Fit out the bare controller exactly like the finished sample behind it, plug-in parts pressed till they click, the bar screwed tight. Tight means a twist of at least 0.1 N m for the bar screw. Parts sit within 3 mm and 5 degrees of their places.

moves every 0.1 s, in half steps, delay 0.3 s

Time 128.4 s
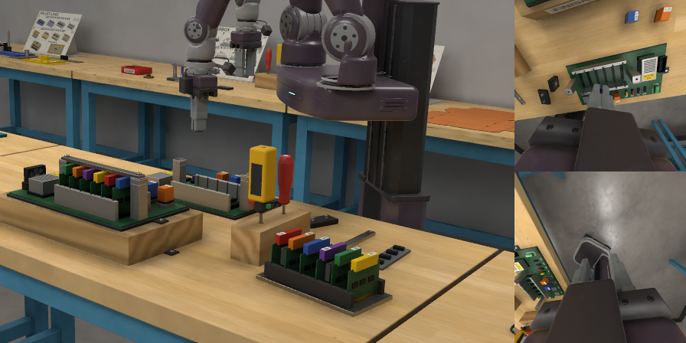C514 R494573843500600500559500581040e518464803 L469591710501600499446502584004e505475701

L482558606504476502500
L486564604502478502500
L490572598502480502500
L494578582504484502500
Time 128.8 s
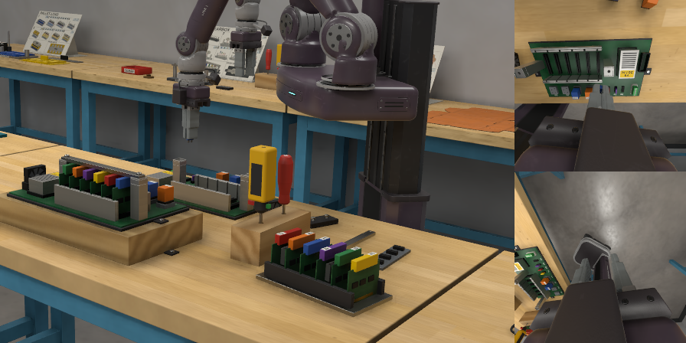C514 R494573843500600500559500581040e518464803 L463600731501600498433502574004e498488716

L496578562504486502500
L498564534
L502546512
L502524502
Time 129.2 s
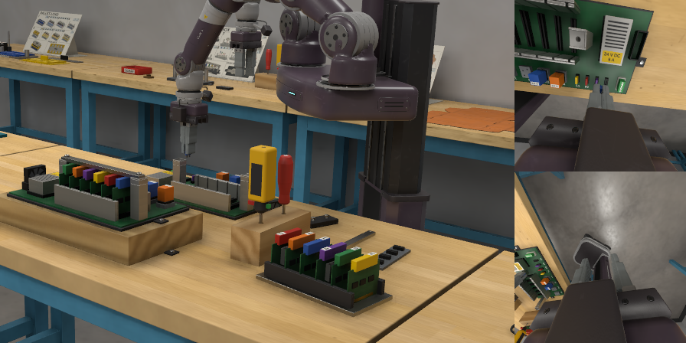C514 R494573843500600500559500581040e518464803 L460617754501600498421502561004e495506729

hold
hold
hold
hold
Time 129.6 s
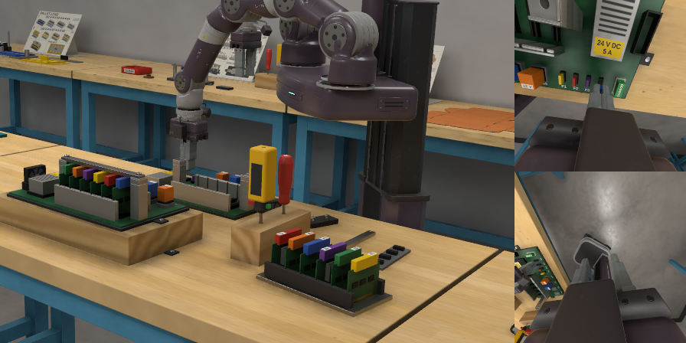C514 R494573843500600500559500581040e518464803 L459628759500600500419500559004e494516733

hold
L504498498
hold
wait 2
L500502498500498500500
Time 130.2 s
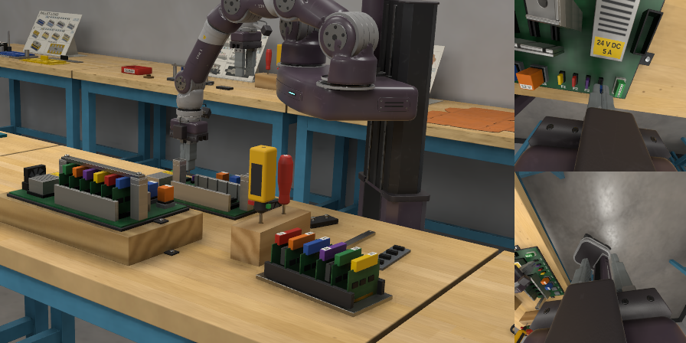C514 R494573843500600499559500581040e518464803 L459628759500600500419500559004e495516733

L500508496
L500512496
L502512498
L502506498
hold
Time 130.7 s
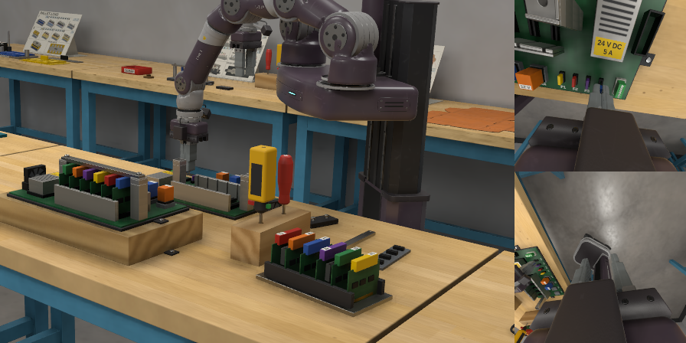C514 R495573843500600499559500581040e518464803 L459629759500600500419500558004e494517733

hold
L500502498
L500506498
L502510498
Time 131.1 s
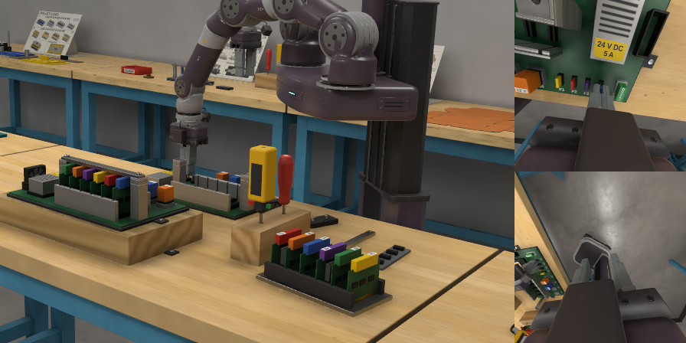C514 R495573843500600499559500581040e518464803 L459630759500600500419500558004e494518733

L502510498
L502512498
L502516498
L502518498
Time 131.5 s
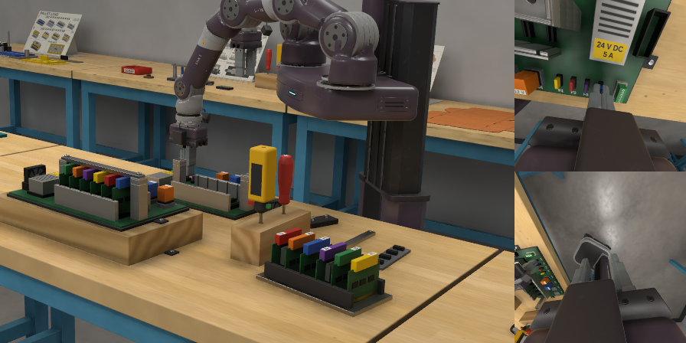C514 R495573843500600499559500581040e518464803 L459631759500600500418500558004e494519733

L502518498
L502514498
hold
hold
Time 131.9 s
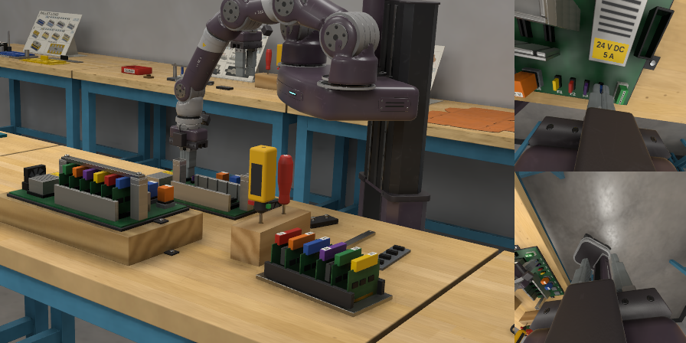C514 R495573843500600499559500581040e518464803 L459633759500600500419500558004e494521733

hold
L502504498
L502496498
L502494498
hold
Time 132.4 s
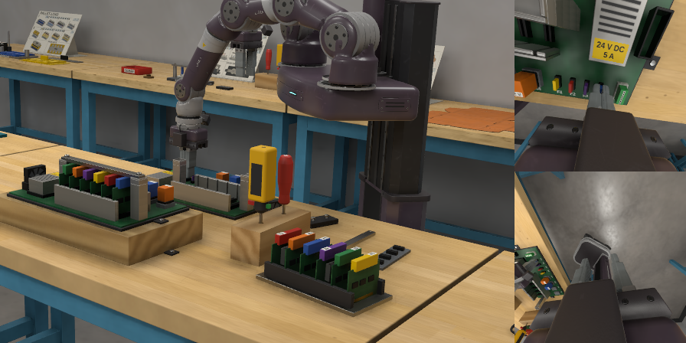C514 R495573843500600499559500581040e518464803 L459633759500600500419500558004e494521733

hold
hold
L502494498500500500514
hold
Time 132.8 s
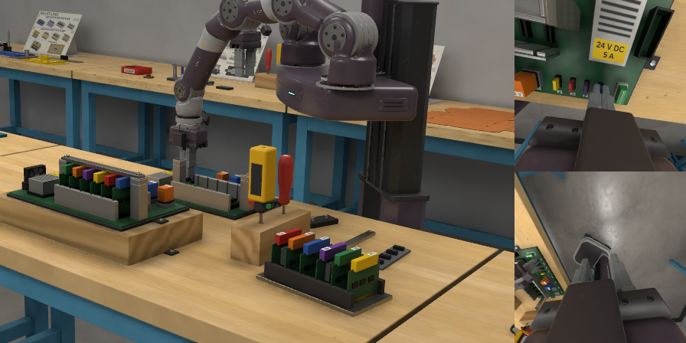C514 R494573843500600499559500581040e518464803 L459633759500600500419500558004e494520733

hold
hold
hold
hold
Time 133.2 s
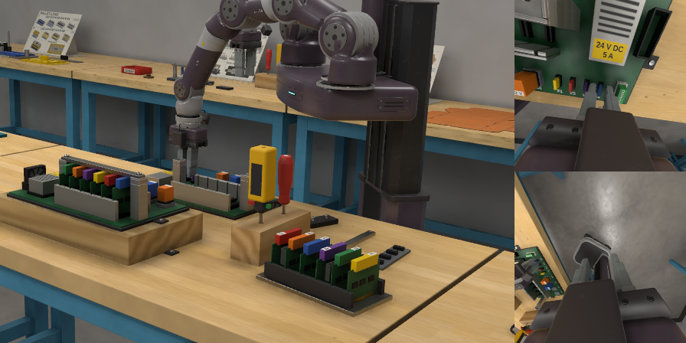C514 R494573843500600499559500581040e518464803 L459632759500600500419500558018e494520733

L502484498
L504464496
L508436486
L514414470
L524406448
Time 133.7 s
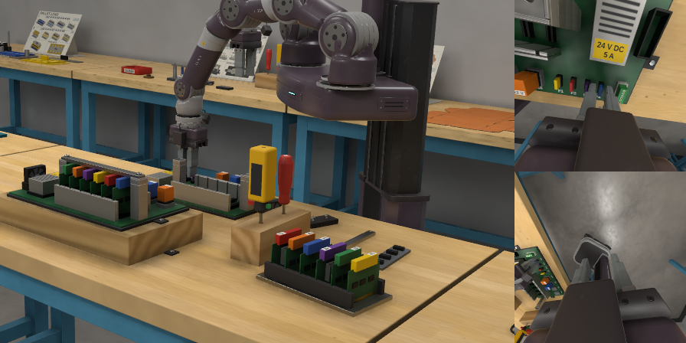C514 R494573843500600499559500581040e518464803 L459631759500600500419500558018e494519733

L534406426498502498500
L542412412
L544422404498502498500
L546432398498502498500
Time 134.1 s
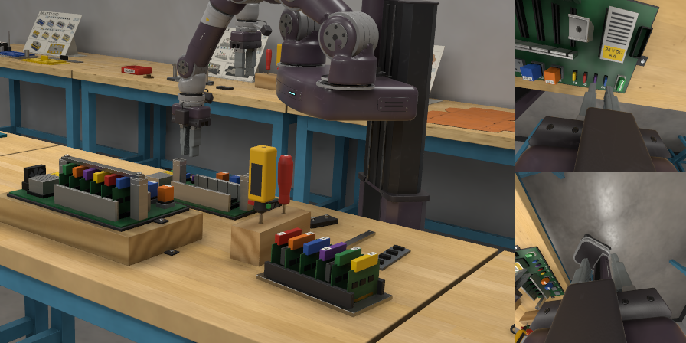C514 R494573843500600499559500581040e518464803 L462614753499600500419499558018e497502728

L548438394498502498500
L550444392498502498500
L550448390498502498500
L549452388
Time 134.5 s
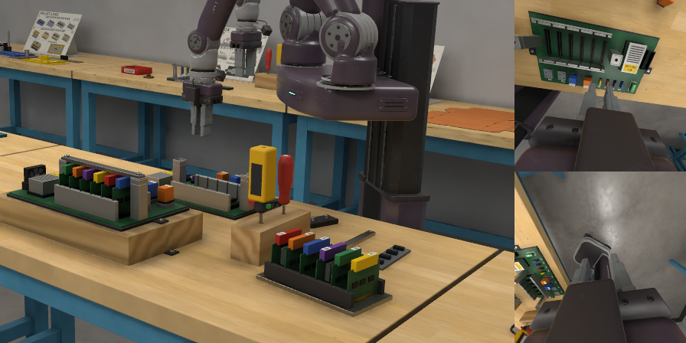C514 R495573843500600499559500581040e518464803 L471597733500600500420499560018e504481714

L551456386498502498500
L551460386496504498500
L551464384
L551468386496502500500
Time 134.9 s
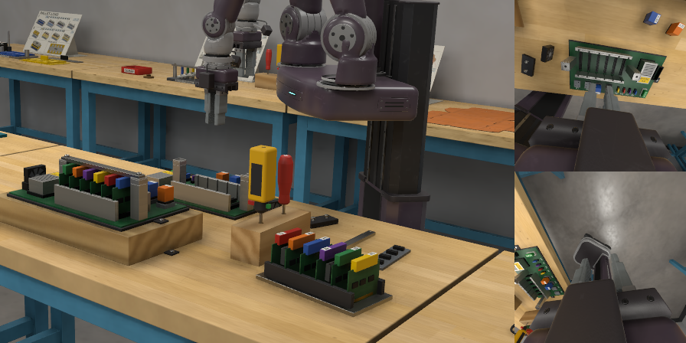C514 R495573843500600499559501581040e518464803 L480587713499600501420499561018e515468699

L553470384498502500500
L553474380498502498500
L553478380496502498500
L553482380496504498500
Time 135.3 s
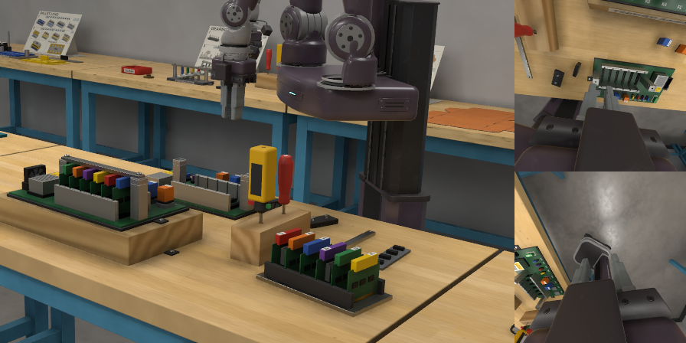C514 R495573843500600499559501581040e518464803 L492578686499600501422499562018e528460686

L551484380
L553490380494502496500
L553494380494502496500
L553500380
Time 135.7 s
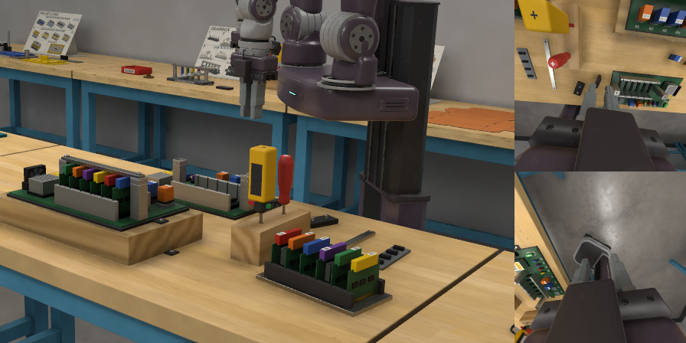C514 R495573843500600499559501581040e518464803 L504573661499600502423498564018e538457677

L553506378496502498500
L553514378
L553522380496504496500
L551534386
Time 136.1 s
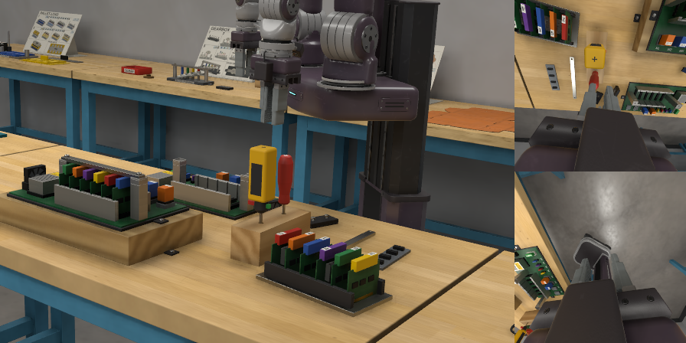C514 R495573843500600499559501581040e518464803 L515572636499600501424498565018e540458668

L548548390498502498500
L544566400
L540580412496502498500
L530590436
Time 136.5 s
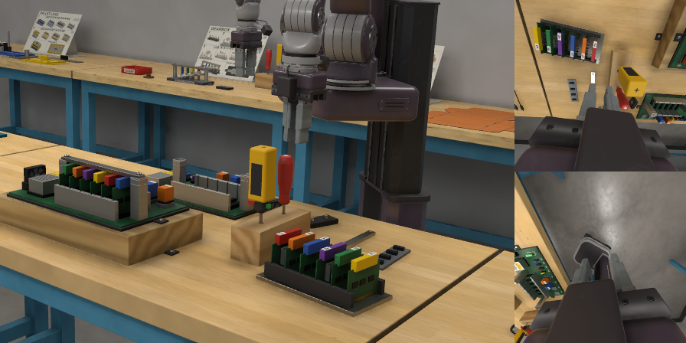C514 R495573843500600499559501581040e518464803 L525575614499600501426499567018e541464651

L520592460
L510572480
L504546492
L500522500
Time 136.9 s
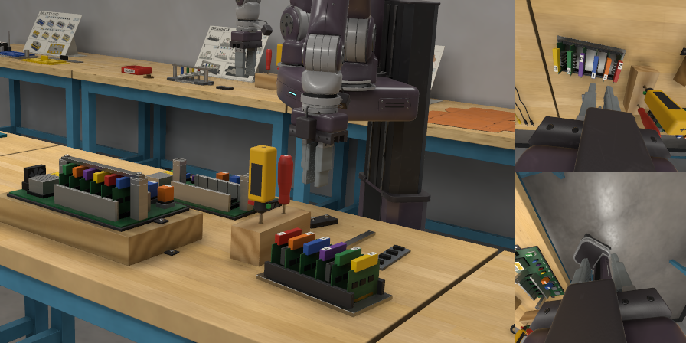C514 R495573842500600499559500581040e518464803 L534593593500600501426499568018e542478632

hold
hold
L502500500
L502502500500500500508
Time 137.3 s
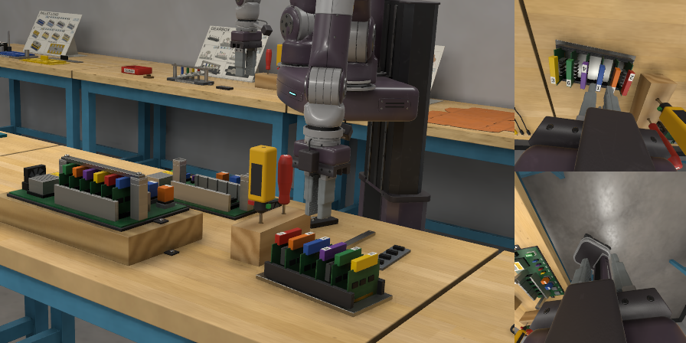C514 R495573842500600500559500581040e518464803 L536604590500600501426500568018e542487625

L502506500
L502514500
L502530502
L502542502
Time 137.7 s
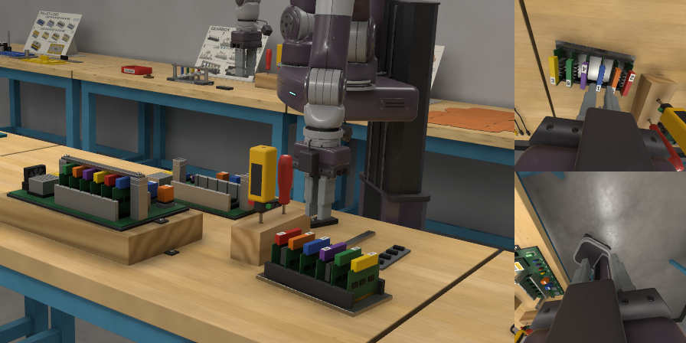C514 R495573842500600500559500581040e518464803 L536605590500600500426500568026e542487625

L502546500
L500544500
L500534500
L500522502
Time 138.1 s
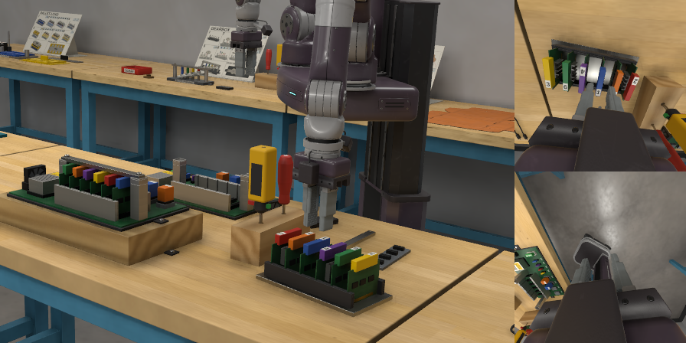C514 R495573842500600500559500581040e518464803 L536610590500600500426500568026e541492622

hold
hold
hold
hold
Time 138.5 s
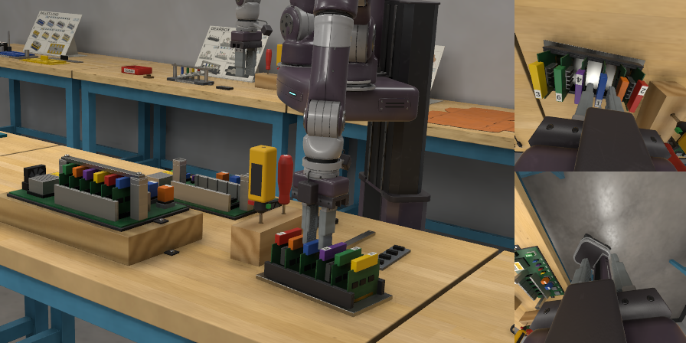C514 R495573842500600500559500581040e518464803 L536619590500600500426500568026e541498619

hold
L500500502
hold
hold
hold
L500498500500500500474
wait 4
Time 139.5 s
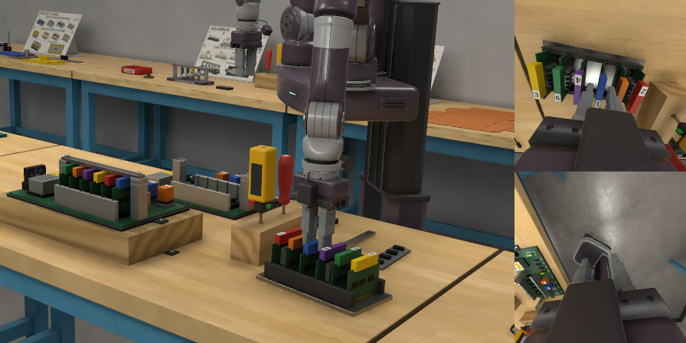C514 R495573842500600500559500581040e518464803 L536619590500600500426500568026e541498619

hold
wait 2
L500484502
L500464502
L500436502
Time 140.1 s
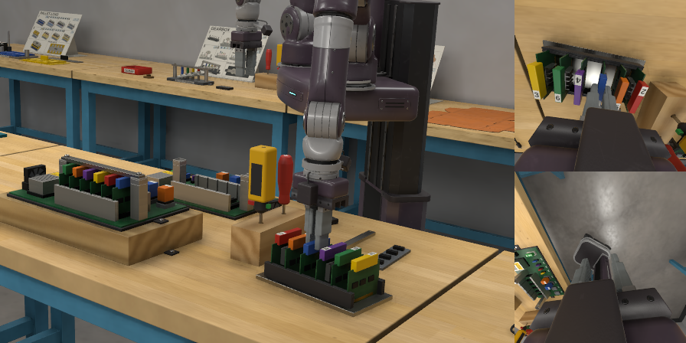C514 R495573842500600500559500581040e518464803 L536619590500600500426500568011e541498619

L500412502
L500392502
L500382502
L500378504
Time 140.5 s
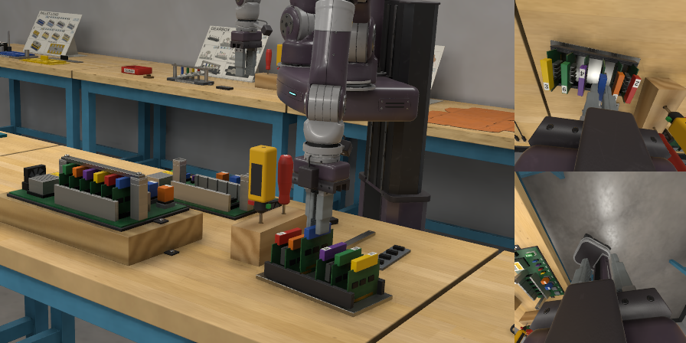C514 R495573842500600500559500581040e518464803 L536609590500600499426500568011e541492622

L496380508
L484388522
L470396542
L454414566502498500500
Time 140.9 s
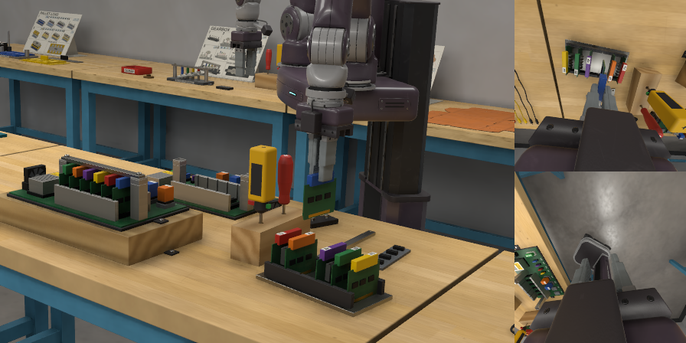C514 R495573842500600500559500581040e518464803 L536587591500600499426501568011e543475634

L444434584
L440454594502498502500
L440466600502496502500
L442478606
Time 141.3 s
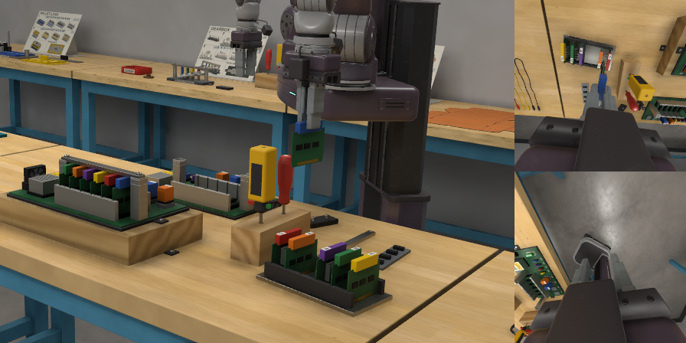C514 R495573842500600500559500581040e518464803 L528564601500600499426501567011e543462650

L446486608504496502500
L450494608504496502500
L454502610502496502500
L457508614502496502500
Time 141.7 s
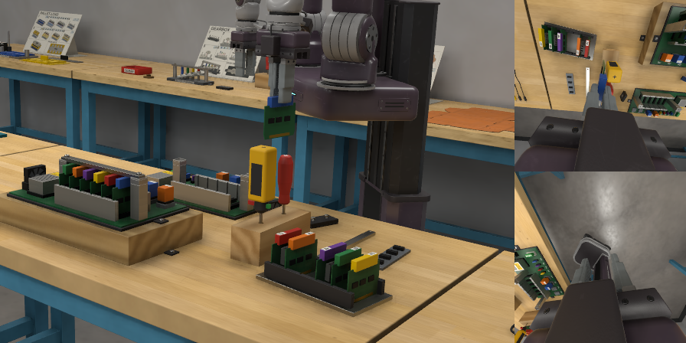C514 R495573843500600500559500581040e518464803 L515557623500600498424502565011e543456667

L461514614
L467520616504496502500
L471526616
L475530614504496502500
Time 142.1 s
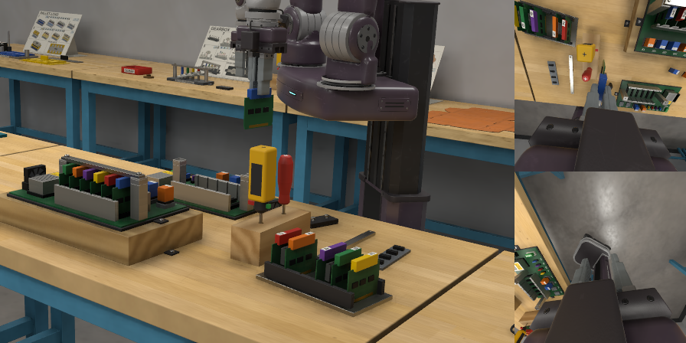C514 R495573843500600500559500581040e518464803 L505558647500600497422502563011e546454679

L479538614
L482546610504498502500
L486554608504496502500
L490562600
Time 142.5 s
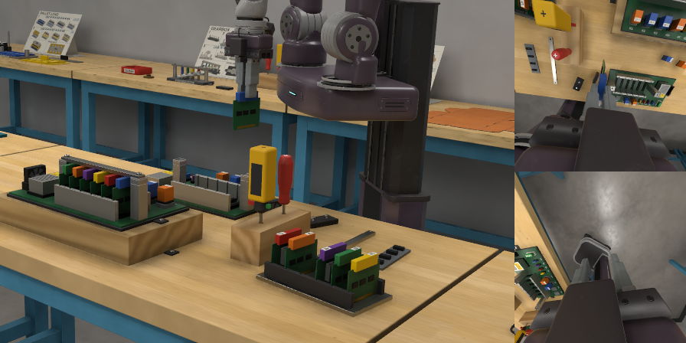C514 R495573843500600500559500581040e518464803 L499564671500600497420502561011e545455683

L494572592506498502500
L498580572
L500580550504498500500
L502562528
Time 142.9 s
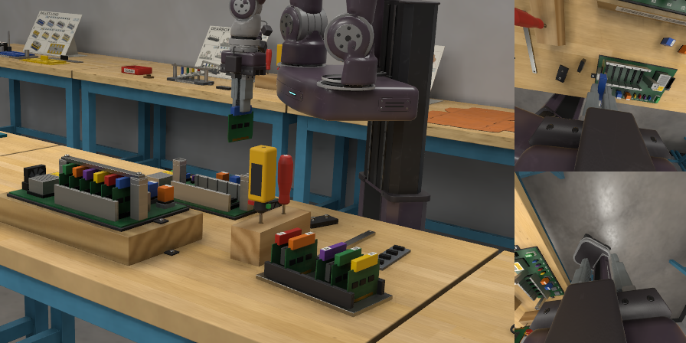C514 R495573843500600500559500581040e518464803 L496575691500600497419502559011e533459688

L502542510
L502520500
L504506498
hold
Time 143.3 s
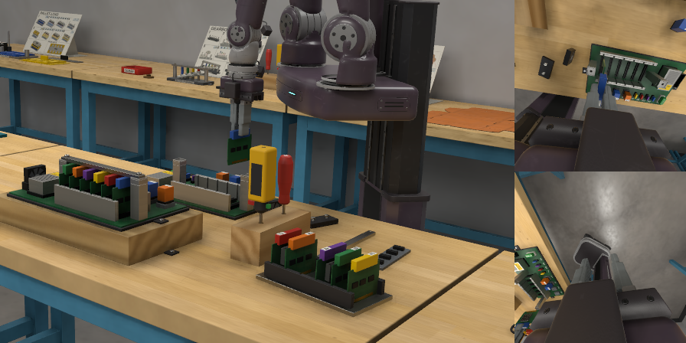C514 R494573843500600500559500581040e518464803 L495591703500600498419501558011e519468697

hold
hold
L500500498
L500504498
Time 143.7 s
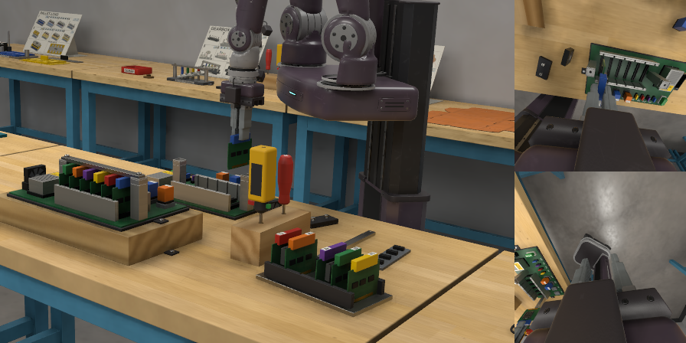C514 R495573843500600499559500581040e518464803 L495594703499600499419500558011e517470698

L500510498
L502522498
L502534498
L500542498
L500544498
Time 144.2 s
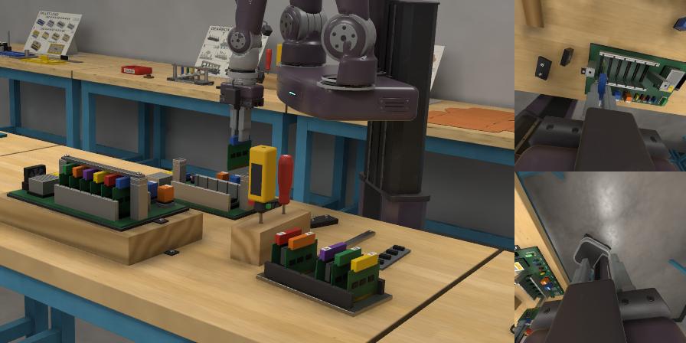C514 R495573843500600499559500581040e518464803 L495595703500600499419500558011e516471698

L502536498
L502524498
L502522498
L502526498
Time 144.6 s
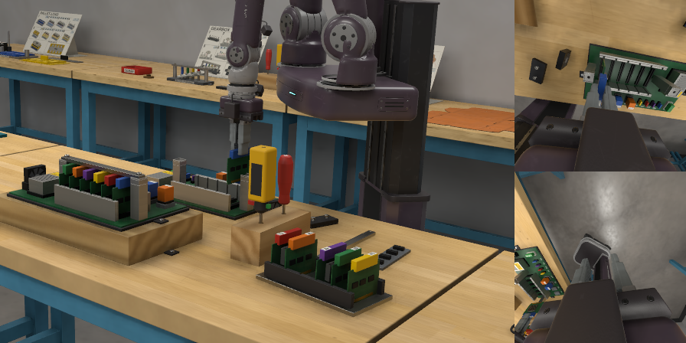C514 R495573843500600499559500581040e518464803 L495603703500600499419501558011e510478700

L500530498
L500530496
L502526498
L502518498
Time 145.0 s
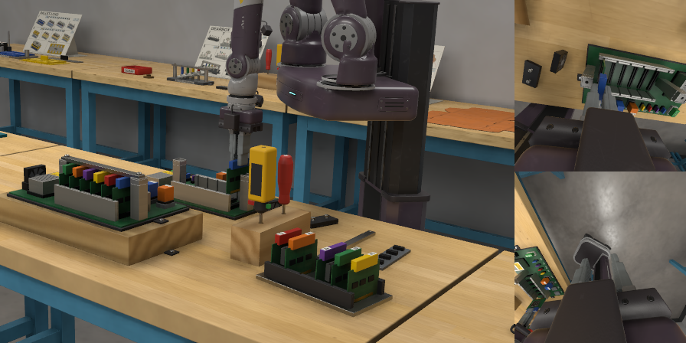C514 R495573843500600499559500581040e518464803 L495610703499600499419500558011e508484701

L502510498
L502508498
L502510498
L502512498
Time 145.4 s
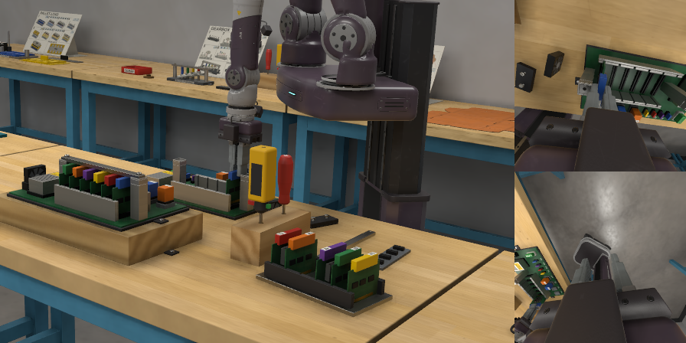C514 R495573843500600499559500581040e518464803 L495616703500600499419500558011e507490701

L502514498
L502516498
L502514498
L502514498
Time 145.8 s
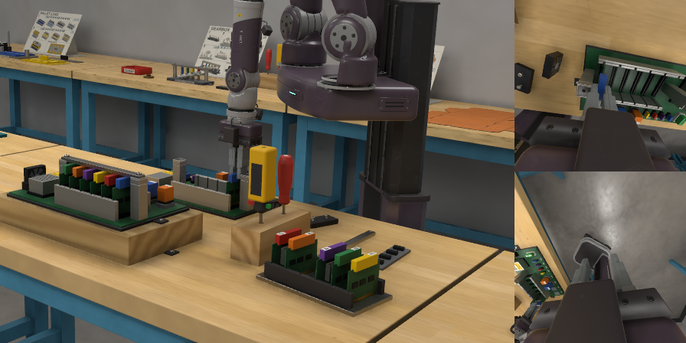C514 R495573843500600499559500581040e518464803 L495617703499600499419500558011e507491701

hold
L502514498
hold
hold
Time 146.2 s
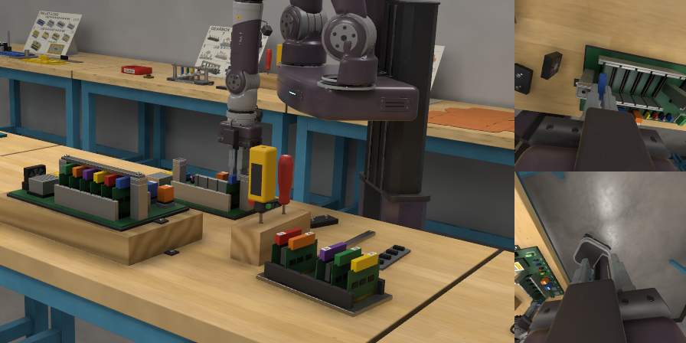C514 R495573843500600499559500581040e518464803 L495618703499600499419500558011e506492701

L502506498
L502498498
L502496498
hold
hold
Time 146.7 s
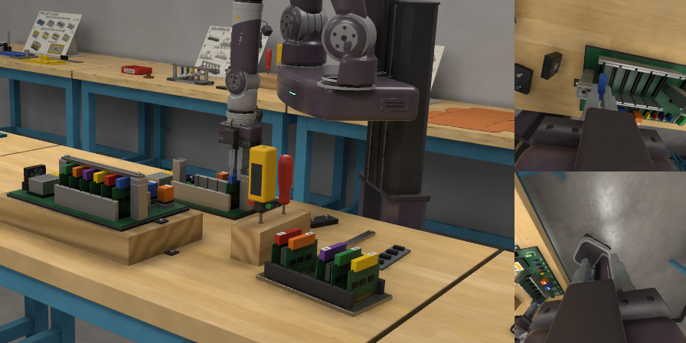C514 R495573843500600499559500581040e518464803 L495618703499600499419500558011e506492701

L502496498500500500510
L502496498500500500505
hold
hold
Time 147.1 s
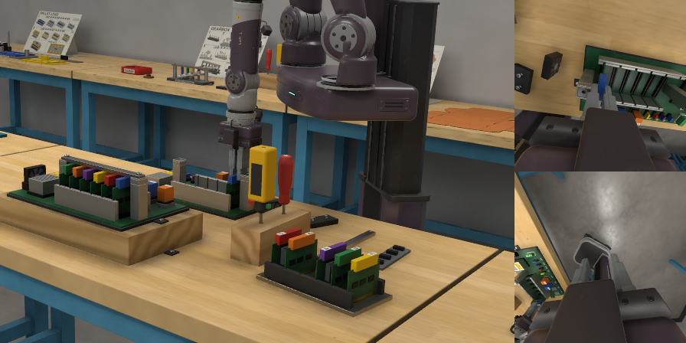C514 R495573843500600499559500581040e518464803 L495618703499600499419500558011e507492701

hold
hold
hold
L504482496
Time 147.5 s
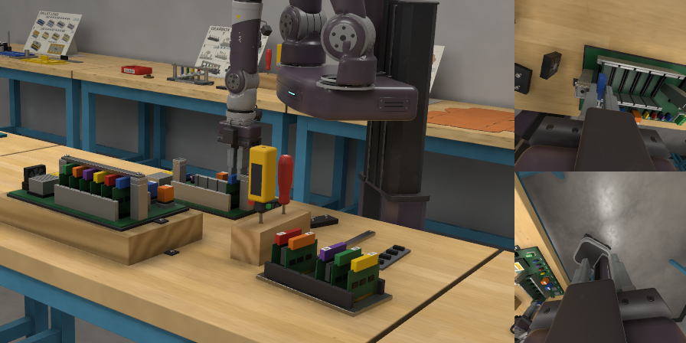C514 R494573843500600499559500581040e518464803 L495618704499600499419500558015e507491701

L504464492
L504438480
L504418464
L498412440498502500500
L496414420498504500500
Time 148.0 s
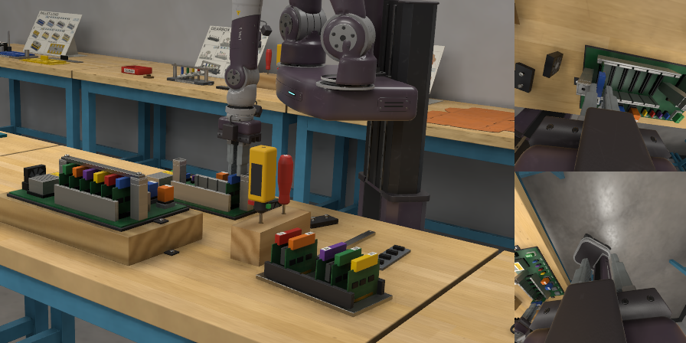C514 R494573843500600499559500581040e518464803 L494614703499600499419499558015e507488700

L498420404
L502428396500504498500
L506434390
L511442386498504498500
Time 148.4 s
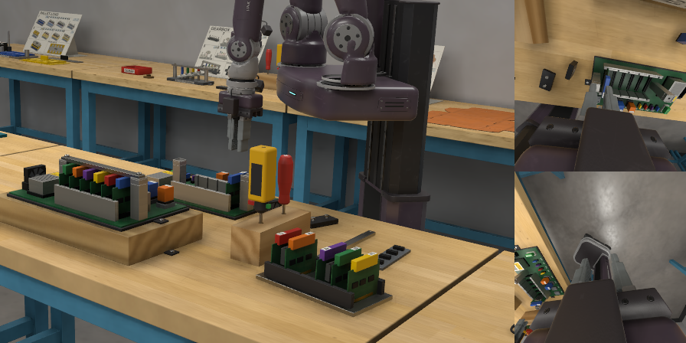C514 R495573843500600499559501581040e518464803 L495596691498600499419499559016e512471690

Re500502500 L515448384496504498500e538470454
L519454382496504498500
L525462382496504498500
L533468380496504498500
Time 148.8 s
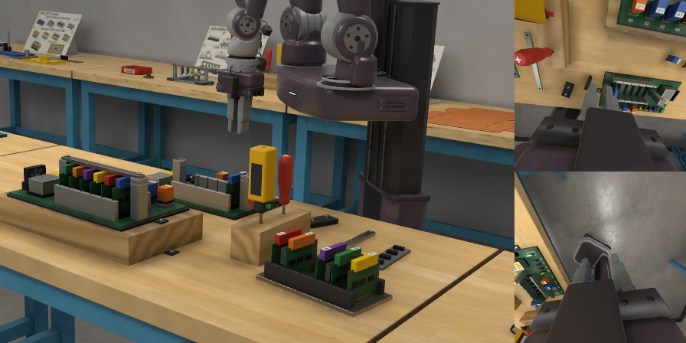C514 R495573843500600499559501581040e518464803 L496582669499600501421498561016e525461677

L539474380496504498500
L545482380496504498500
L551496382498504498500
L553510386498504498500
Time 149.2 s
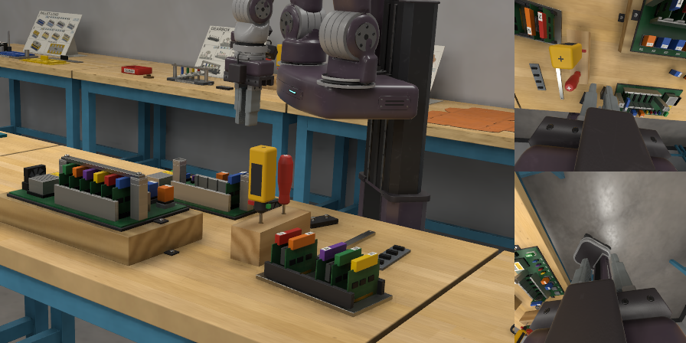C514 R495573843500600499559501581040e518464803 L501573644499600501423498564016e532458668

L558532394496504498500
L556552404496504498500
L548578424
L536598446498502498500
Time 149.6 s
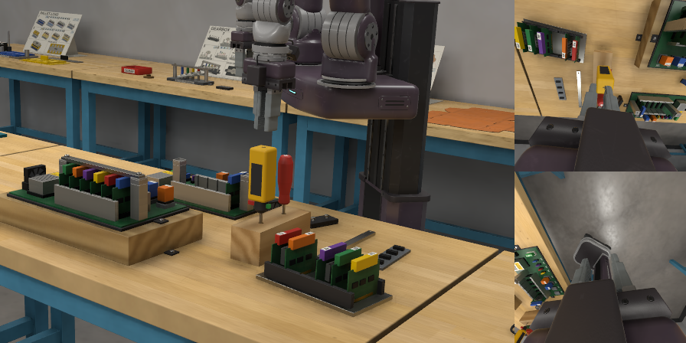C514 R495573843500600499559501581040e518464803 L512572620499600501425498566016e535460656

L520604470
L508596488
L502572498
L502546500496500500500
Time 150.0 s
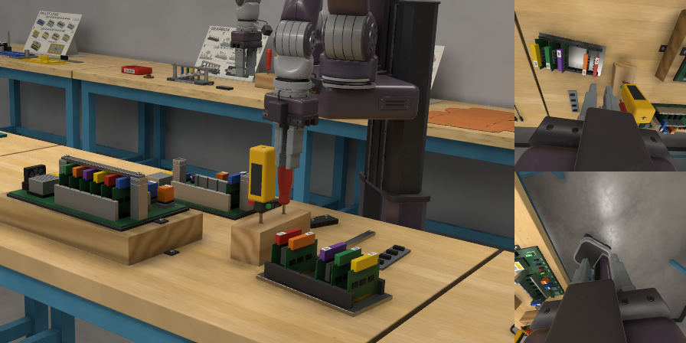C514 R495573842500600499559501581040e518464803 L522588604499600502426498568016e535472638

L502522500
hold
hold
L500498502
